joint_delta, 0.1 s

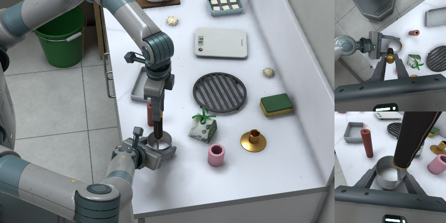R joints -66 138 42 129 4 -25 99, 599 -87 25, 52 62 -58, 77 -64 0, 79. L joints 127 -4 -111 70 -47 84 42, 584 -121 231, 0 0 -100, 40 92 -1, 28. Torso joints 548. Camera 438 -1201 1495, 10 65 -76, 99 -15 1

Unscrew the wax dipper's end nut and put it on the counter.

R497497503501497498500490 L537484438498564467804473
